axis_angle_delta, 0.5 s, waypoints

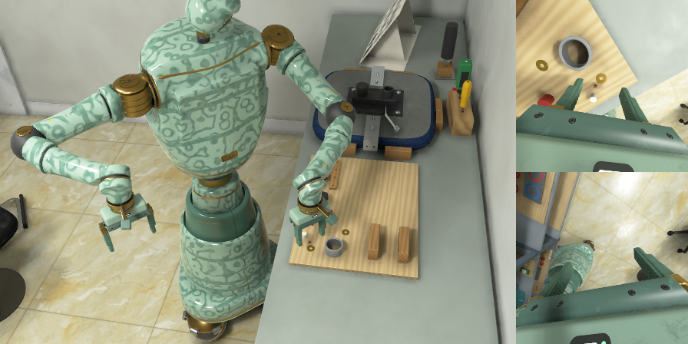R 359 -407 202, -1 0 -100, 0 -100 0, 110. L 521 62 69, 0 0 -100, -4 -100 -1, 66. Base. Camera 1500 -602 1367, -67 35 -66, 51 86 -6

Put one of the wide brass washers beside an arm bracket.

right position: -0.1 0.0 0.1; rotation: -0.18 -0.91 -0.36 0.4
left position: 0.1 0.2 -2.1; rotation: -0.26 -0.90 0.34 0.3; gripper: 3.4
base: -0.1 0.0 0.0
